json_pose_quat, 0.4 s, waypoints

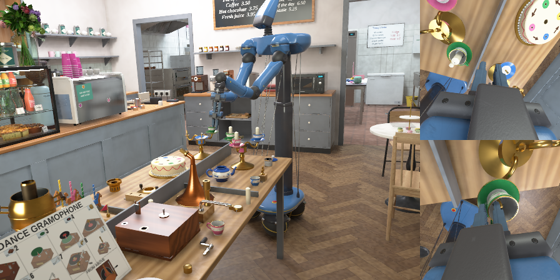R 586 98 209, 11 -8 -99, 70 -70 13, 16. L 689 346 366, 20 4 -98, 80 -58 14, 18. Base. Camera 1699 2382 709, -41 -88 -23, -90 43 -5
{"right": {"position": [0.586, 0.098, 0.209], "rotation": [0.057, 0.921, 0.383, 0.038], "gripper": 0.016}, "left": {"position": [0.689, 0.346, 0.366], "rotation": [0.028, 0.882, 0.459, 0.101], "gripper": 0.018}, "base": [0.000, 0.000, 0.000]}

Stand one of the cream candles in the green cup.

{"right": {"position": [0.585, 0.096, 0.244], "rotation": [0.057, 0.919, 0.387, 0.039]}, "left": {"position": [0.689, 0.347, 0.367], "rotation": [0.031, 0.883, 0.458, 0.099]}}
